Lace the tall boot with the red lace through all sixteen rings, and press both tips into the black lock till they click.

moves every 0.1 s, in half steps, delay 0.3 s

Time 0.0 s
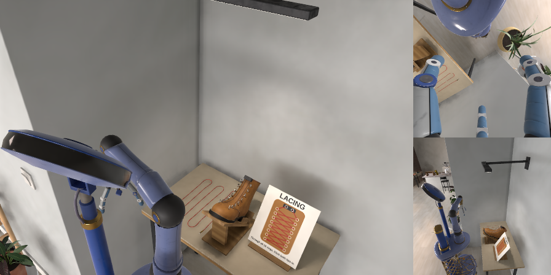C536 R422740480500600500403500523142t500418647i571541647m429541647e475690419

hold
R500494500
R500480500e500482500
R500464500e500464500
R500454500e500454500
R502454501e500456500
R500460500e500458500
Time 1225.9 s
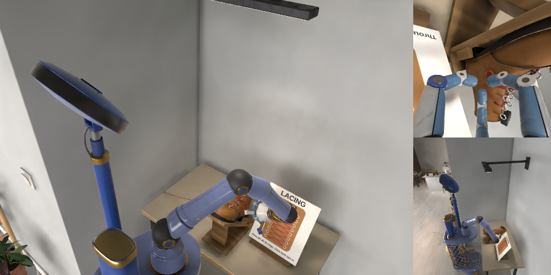C536 R559807529451561563452421539020t500482632i515509633m484509632e532713475

R487446505480496480500e436436521
R474418508469496471500
R471404511463494466500
R467400514459494464500
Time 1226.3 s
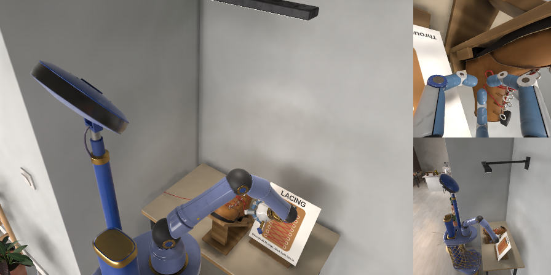C536 R558802529455568558446427543019t500482632i515509633m484509632e526707477

R463406519458502466500
R468434517463530481500
R477466512469560495500
R483484512475576502500
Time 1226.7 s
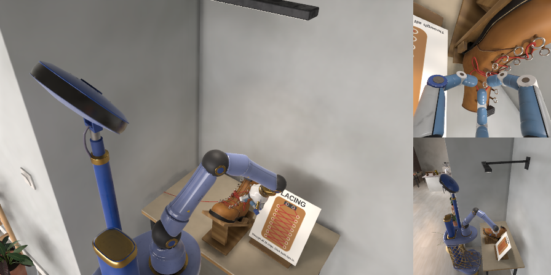C536 R552785531471588538432453557019t500482632i515509633m484509632e501690479

R480486515477580503500
R478488514477580503500
R478490514476580505500
R479490517476582505500
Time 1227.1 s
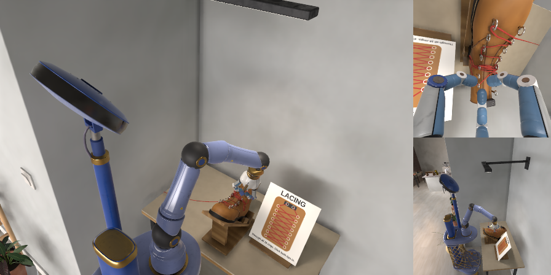C536 R547777533490596525470473592019t500482632i515509633m484509632e489685479

R479492517475580502500
R478496519475582502500
R479498517479580502500
R478500519489580491500
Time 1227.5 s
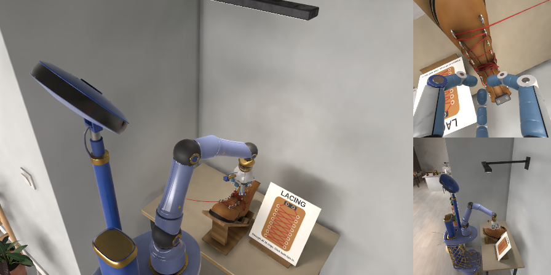C536 R543775536499599511528490595019t500482632i515509633m484509632e485684482

R476504520496580479500
R473506521502580472500
R474510523504578471500
R476512524504578471500
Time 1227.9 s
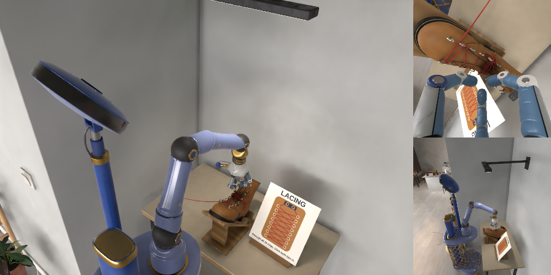C536 R538776540508600500576494564019t500482632i515509633m484509632e481685485

R476514524505578469500
R476516524503578469500
R476516524503580469500e462522560
R481516522505578469500e461530568
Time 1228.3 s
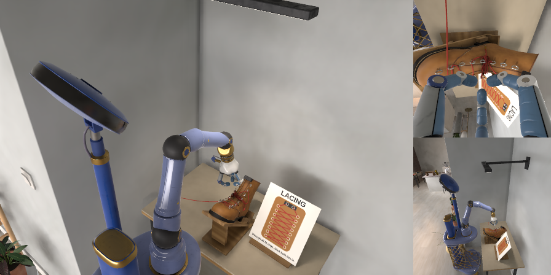C536 R534778544525597494595477519019t500482632i515509633m484509632e474685489

R483522523501576468500
R486536522489560460500
R491554525476544452500
R499576522460526443500
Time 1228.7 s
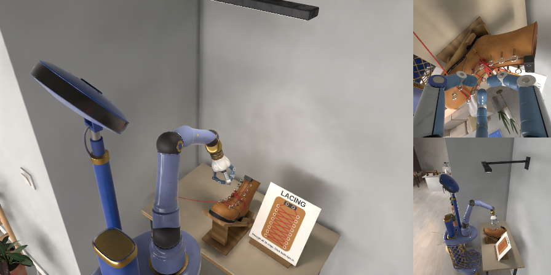C536 R530781549538590478583457465019t500482632i515509633m484509632e466692503

R508592517450516440500
R511596514446512440500
R512594512447510443500
R511578509454506455500
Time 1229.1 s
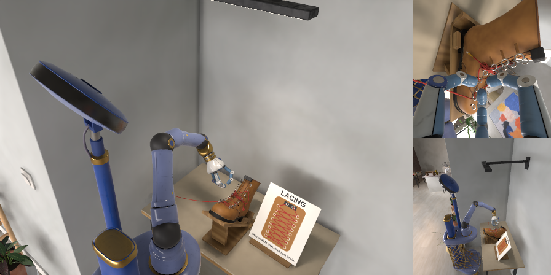C536 R530796553559558444544419462019t500482632i515509633m484509632e455718529

R509556504468504468500
R504530500483502484500
R501510498
hold
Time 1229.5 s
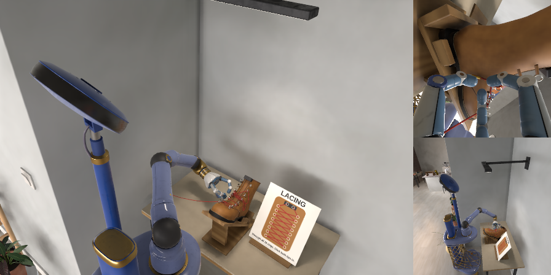C536 R532811555567515427512401490019t500482632i515509633m484509632e455756542

hold
hold
hold
Rt500505503
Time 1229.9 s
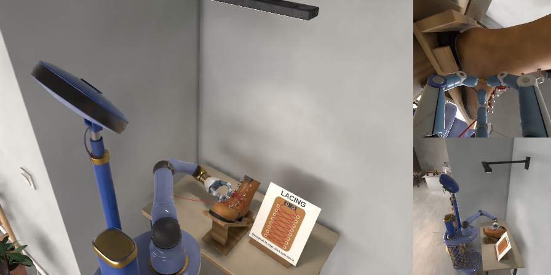C536 R532812555567512427509401492019t500482632i515509633m484509632e456759543

Rt500504504
Rt500509498
Rt500510495
Rt500510495
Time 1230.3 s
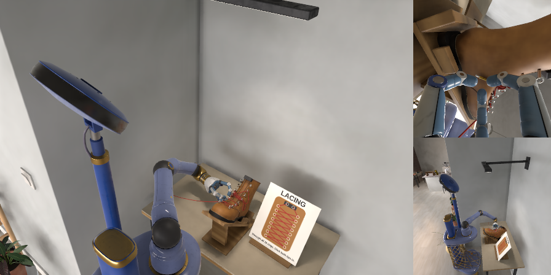C536 R532812555567512427510401492018t500484634i515509633m484509632e456759543

Rt500510494
Rt500509494
Rt500509494
Rt500509493
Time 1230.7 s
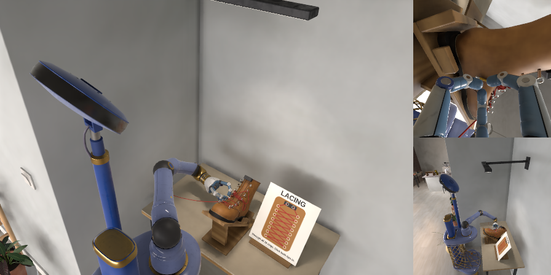C536 R532812555567512427510401492011t500495630i515509633m484509632e456759543

Rt500509493
Rt500508493
Rt500508492
Rt500507492
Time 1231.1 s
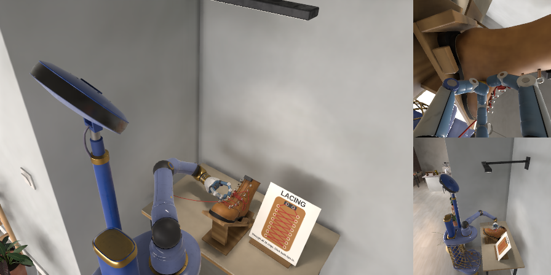C536 R532812555567512427510401492012t500507622i515509633m484509632e456759543

Rt500507492
Rt500507492
Rt500506492
Rt500506492
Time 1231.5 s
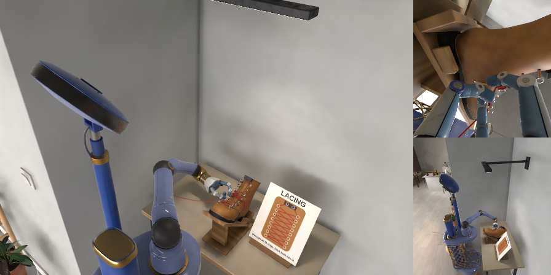C536 R532812555567512427510401492018t500516613i515509633m484509632e456759543

Rt500506492
Rt500504494
hold
Rt500501499
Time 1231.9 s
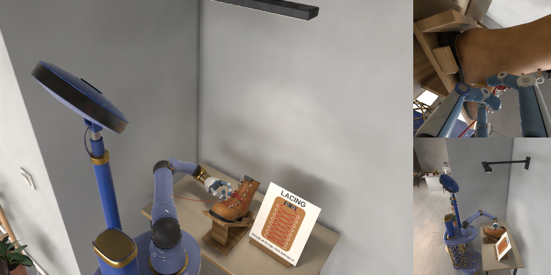C536 R532812555567512427510401492024t500525602i515509633m484509632e456759543

Rt500501501
hold
hold
Rt500499499
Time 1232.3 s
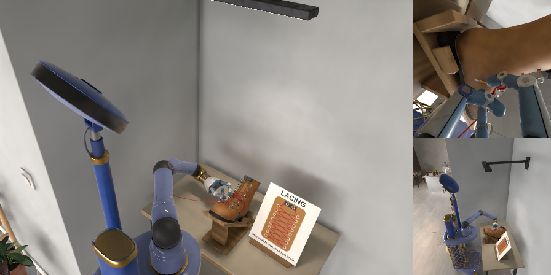C536 R532812555567512427510401492026t500527599i515509633m484509632e456759543

hold
hold
Rt500500498
Rt500500499
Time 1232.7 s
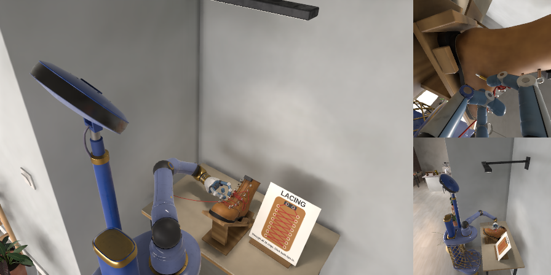C536 R532812555567512427510401492026t500527599i515509633m484509632e456759543

hold
Rt500500501
hold
Rt500501502
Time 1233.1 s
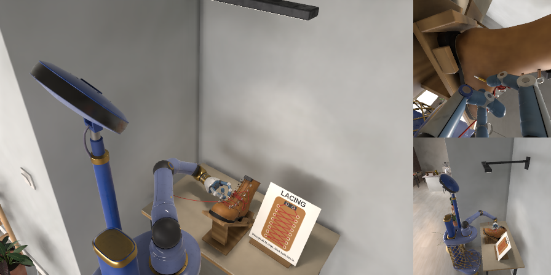C536 R532812555567512427510401492025t500527598i515509633m484509632e456759543

hold
Rt500500499
Rt500499499
hold
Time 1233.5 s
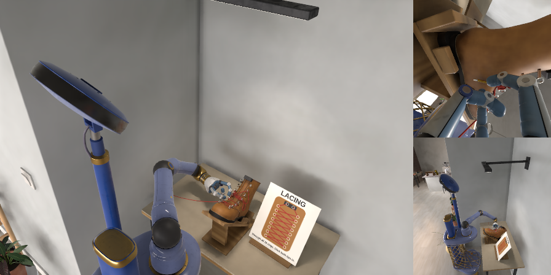C536 R532812555567512427510401492026t500528600i515509633m484509632e456759543

Rt500499499
Rt500500499
hold
Rt500501501
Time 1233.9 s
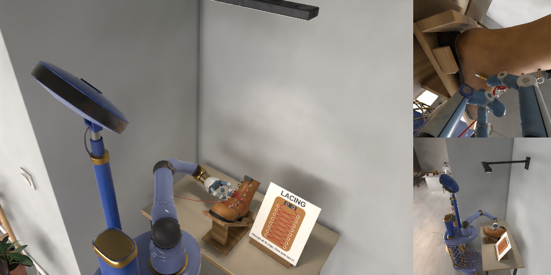C536 R532812555567512427510401492025t500527599i515509633m484509632e456759543

hold
Rt500501502
hold
Rt500499499
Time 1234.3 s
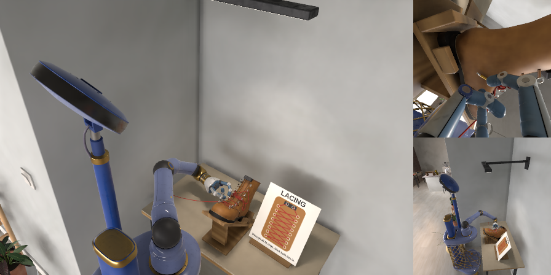C536 R532812555567512427510401492026t500527598i515509633m484509632e456759543

Rt500499499
hold
Rt500500499
hold
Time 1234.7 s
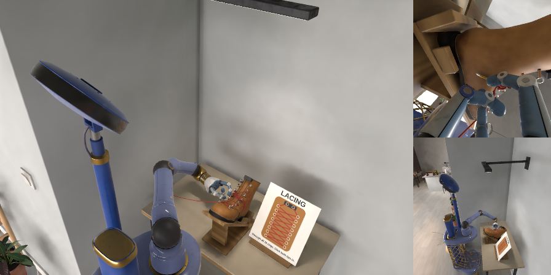C536 R532812555567512427510401492026t500527599i515509633m484509632e456759543

Rt500501500
R507498490t500500501
R512496477t500500502
R513496475t500500502
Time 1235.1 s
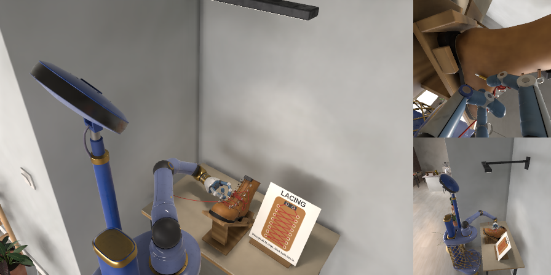C536 R532812555567512427510401492026t500527598i515509633m484509632e456759543

R513498482
R509500489t500500498
Rt500499499
Rt500499499
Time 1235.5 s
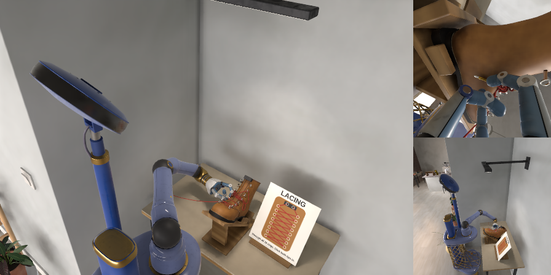C536 R535812550567512427510401492026t500527600i515509633m484509632e455756542

Rt500499499
Rt500500499
hold
R501500498t500501501
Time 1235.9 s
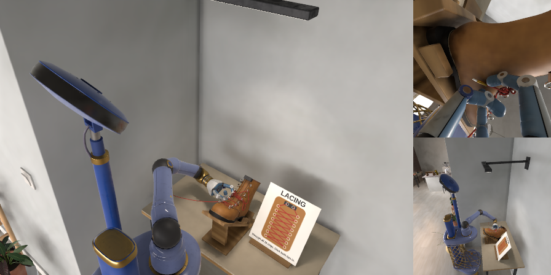C536 R535812550567512427510401492025t500527599i515509633m484509632e455756542

R503500497
R503500497t500501502
R503500497
Rt500499498
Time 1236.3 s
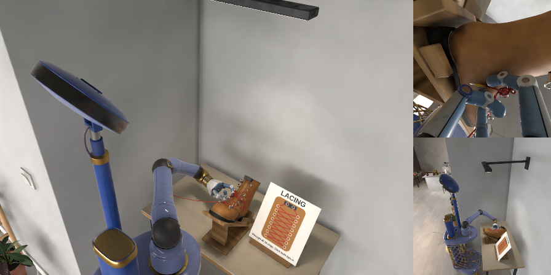C536 R535812549567512427510401492026t500527598i515509633m484509632e455756542

R500500500t500499499
Rt500499499
Rt500500499
Rt500500499
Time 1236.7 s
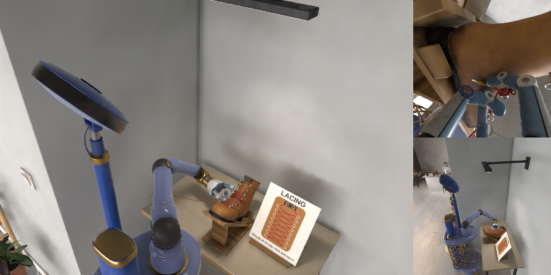C536 R535812549567512427510401492025t500527598i515509632m484509632e455756542

Rt500501500
Rt500500501
Rt500500502
Rt500500502
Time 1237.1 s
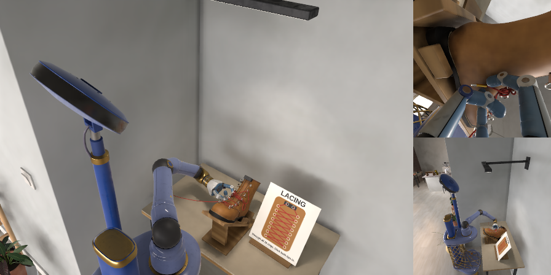C536 R535812549567512427510401492025t500527597i515509632m484509632e455756542

hold
Rt500500498
Rt500499498
hold
